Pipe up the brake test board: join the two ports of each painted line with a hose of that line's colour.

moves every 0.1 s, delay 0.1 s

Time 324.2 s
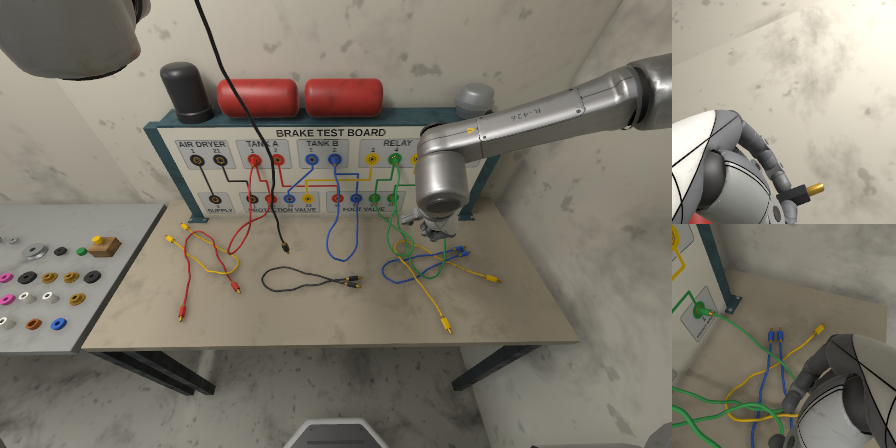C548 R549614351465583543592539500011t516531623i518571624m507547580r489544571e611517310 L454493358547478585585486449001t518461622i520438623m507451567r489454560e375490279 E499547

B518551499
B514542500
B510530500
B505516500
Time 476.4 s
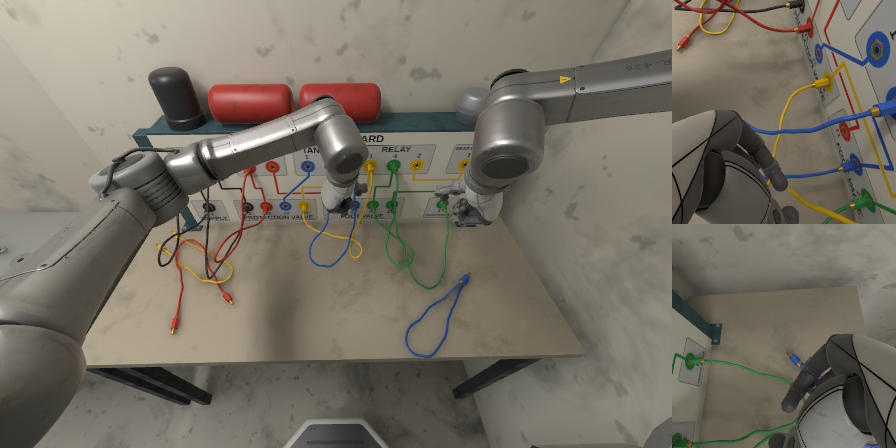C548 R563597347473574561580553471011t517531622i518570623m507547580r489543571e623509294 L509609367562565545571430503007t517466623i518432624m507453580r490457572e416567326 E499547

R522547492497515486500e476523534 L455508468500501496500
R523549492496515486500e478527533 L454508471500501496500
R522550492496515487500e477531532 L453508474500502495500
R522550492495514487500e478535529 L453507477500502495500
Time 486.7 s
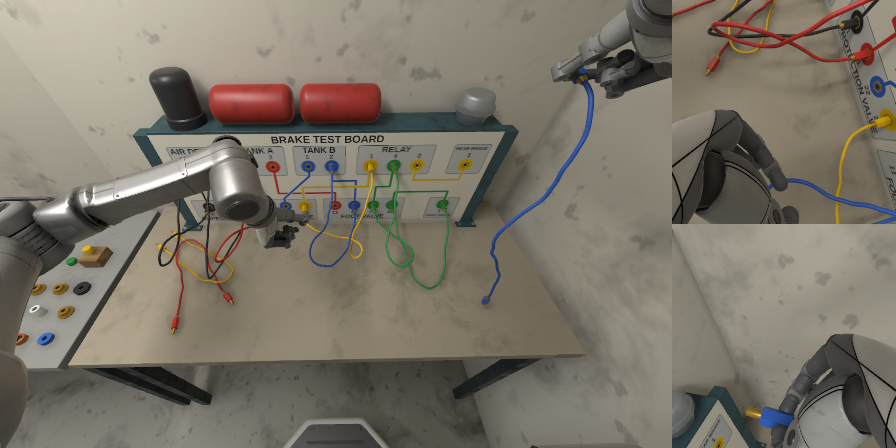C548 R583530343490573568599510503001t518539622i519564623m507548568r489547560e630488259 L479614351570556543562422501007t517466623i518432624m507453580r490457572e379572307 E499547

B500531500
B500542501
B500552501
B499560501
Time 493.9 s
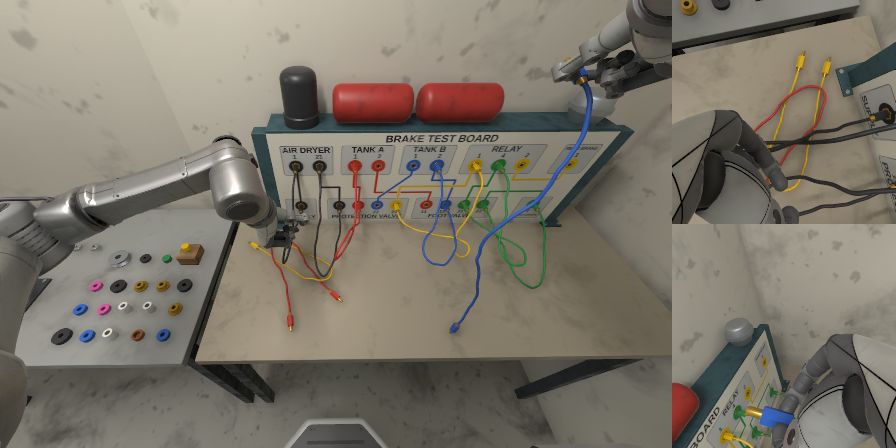C548 R583530343491573568599510503000t518540621i519565623m507548568r489547560e631488259 L479614351571556543562422501007t517466623i518432624m507453580r490457572e380572307 E499547

Rt509519492
Rt509519492
Rt509519492
Rt509519492
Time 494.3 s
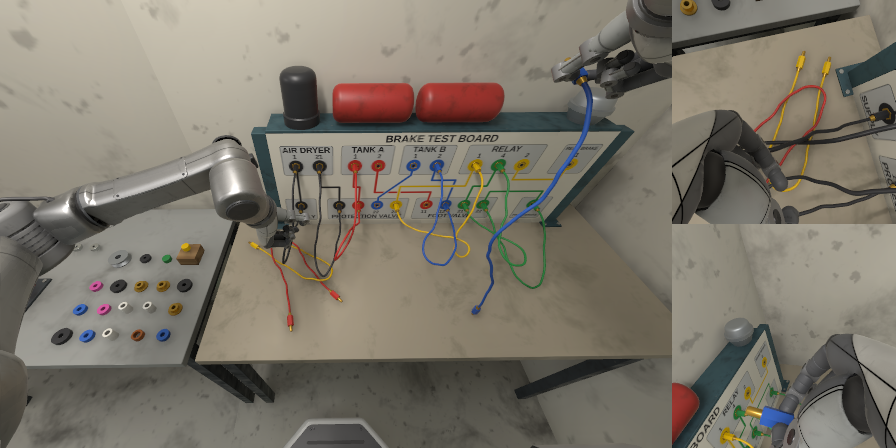C548 R583530343491573568599510503000t518540621i519565624m507548568r489547560e631488259 L479614351571556543562422501007t517466623i518432624m507453580r490457572e380572307 E499547

Rt509519492
Rt509519492
Rt509519492
Rt509519492
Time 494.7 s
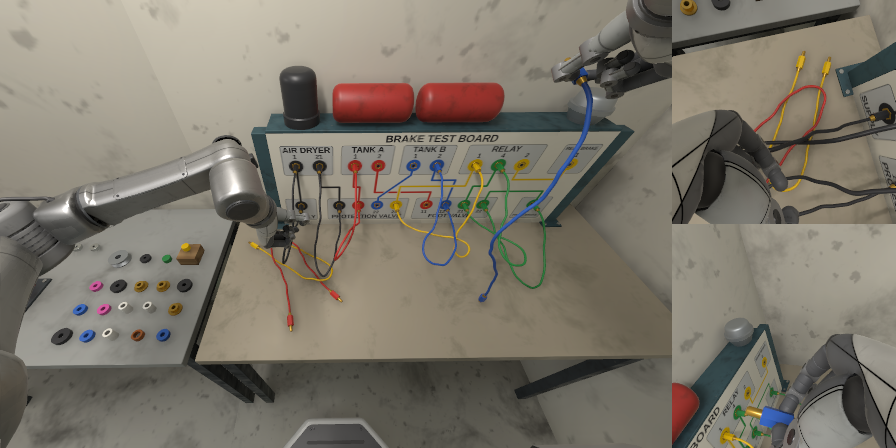C548 R583530343491573568599510503000t518540621i519565624m507548568r489547560e631488259 L479614351571556543562422501007t517466623i518432624m507453580r490457572e380572307 E499547

Rt509519492
Rt509519492
Rt509519492
Rt509519492
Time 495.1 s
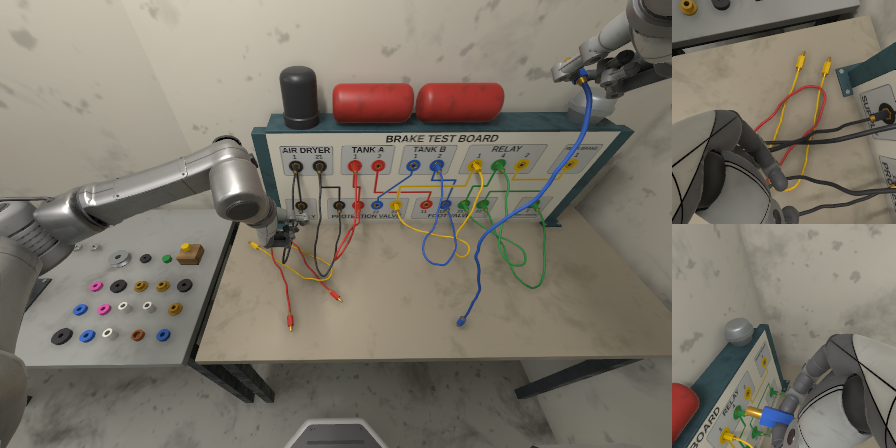C548 R583530343491573568599510503001t518540621i519565624m507548568r489547560e631488259 L479614351571556543562422501007t517466623i518432624m507453580r490457572e380572307 E499547

Rt509519492
Rt509519492
Rt509519492
Rt509519492
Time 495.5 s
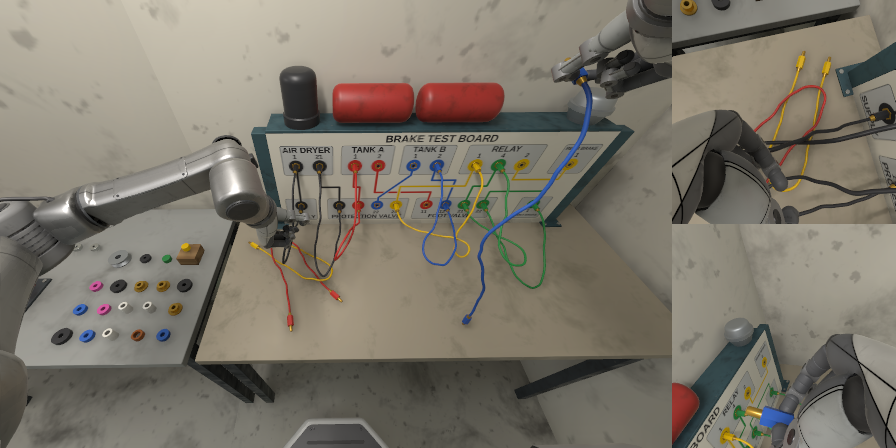C548 R583530343491573568599510503001t518540621i519565624m507548568r489547560e631488259 L479614351571556543562422501007t517466623i518432624m507453580r490457572e380572307 E499547

Rt509519492
Rt509519492
Rt509519492
Rt509519492
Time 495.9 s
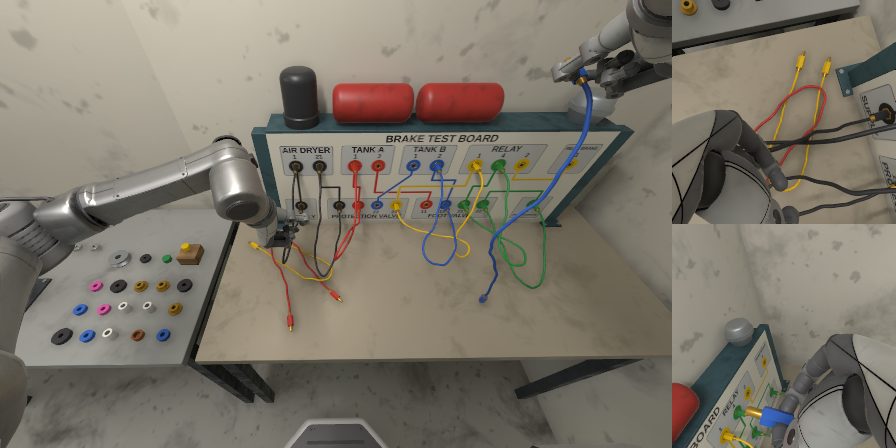C548 R583530343491573568599510503001t518540621i519565624m507548568r489547560e631488259 L479614351571556543562422501007t517466623i518432624m507453580r490457572e380572307 E499547

Rt509519492
Rt509519492
Rt509519492
Rt509519492i503482490
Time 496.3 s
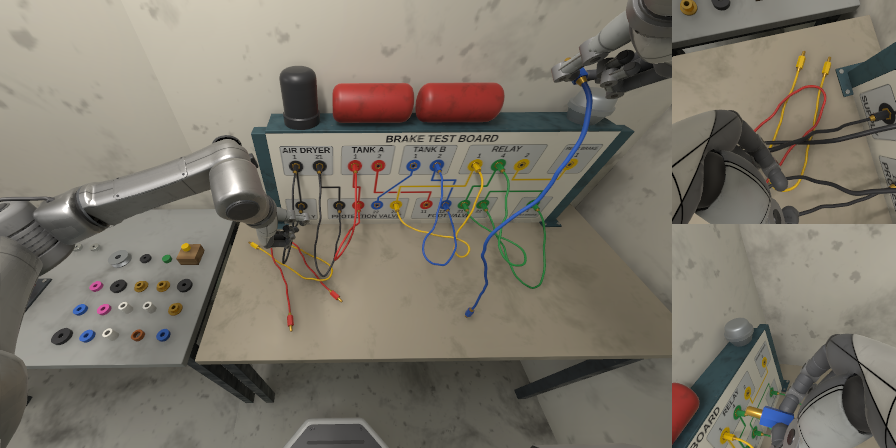C548 R583530343491573568599510503001t518540621i519565624m507548568r489547560e631488259 L479614351571556543562422501007t517466623i518432624m507453580r490457572e380572307 E499547

Rt509519492
Rt510519492
Rt510519492
Rt510519492
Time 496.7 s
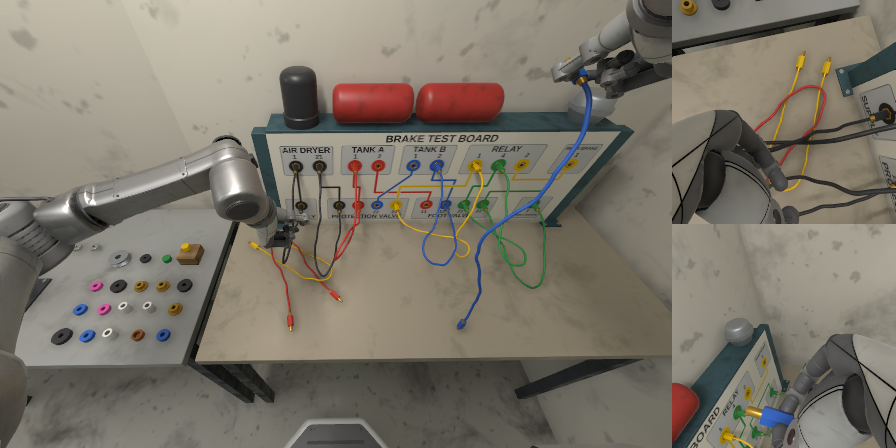C548 R583530343491573568599510503001t518540621i519565623m507548568r489547560e631488259 L479614351571556543562422501007t517466623i518432624m507453580r490457572e380572307 E499547

Rt510519492
Rt510519492
Rt510519492
Rt510519492
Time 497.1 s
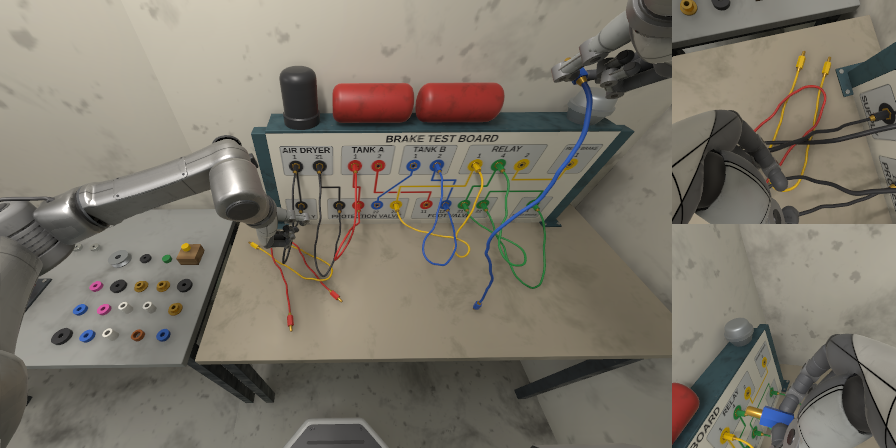C548 R583530343491573568599510503001t518540621i519565623m507548568r489547560e631488259 L479614351571556543562422501007t517466623i518432624m507453580r490457572e380572307 E499547

Rt510519492
Rt510519492
Rt510519492
Rt510519492
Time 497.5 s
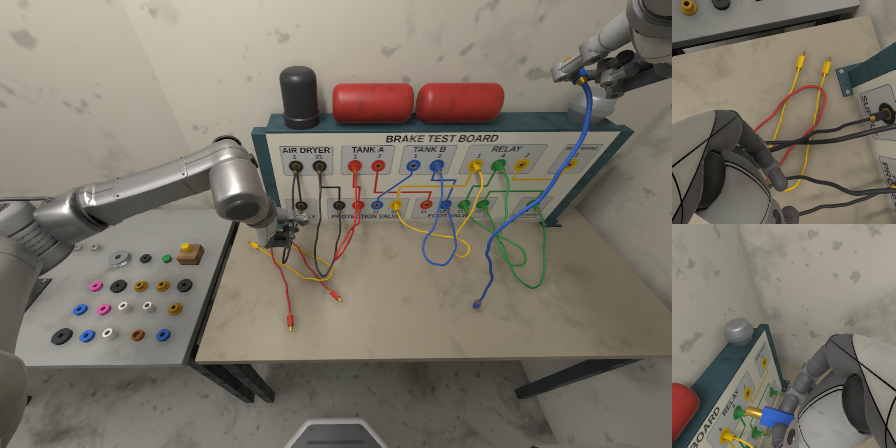C548 R583530343491573568599510503001t518540621i519565623m507548568r489547560e631488259 L479614351571556543562422501007t517466623i518432624m507453580r490457572e380572307 E499547

Rt510519492
Rt510519492
Rt510519492
Rt510519492
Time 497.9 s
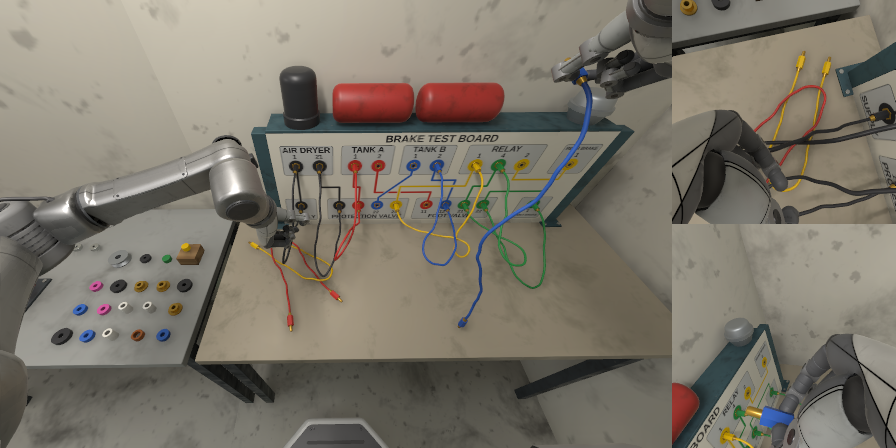C548 R583530343491573568599510503001t518540621i519565623m507548568r489547560e631488259 L479614351571556543562422501007t517466623i518432624m507453580r490457572e380572307 E499547

Rt510519492
R493498496t510519492
R483497492t510519492
R468497488t510519492
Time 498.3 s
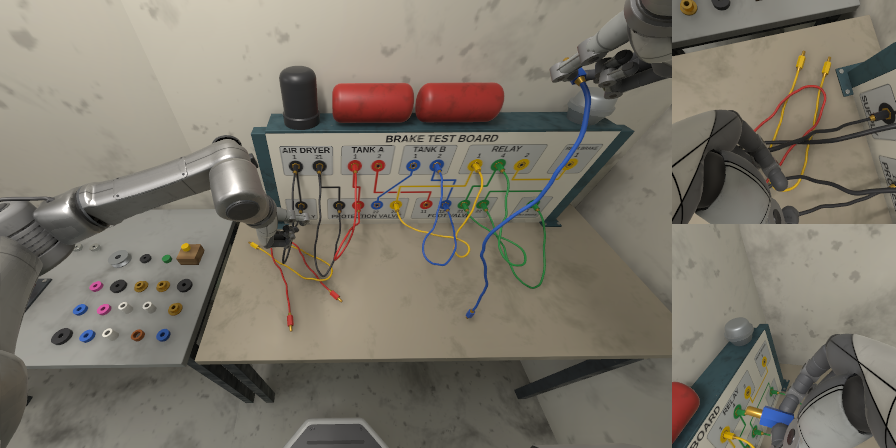C548 R581530342491573568599510503001t518540621i519565623m507548568r489547560e630487260 L479614351571556543562422501007t517466623i518432624m507453580r490457572e380572307 E499547

R455498484499500500500t510519492
R447502483t510519492e461471526
R445507484498500501500t510519492e455472528
R447513487497500501500t510519492e453477530
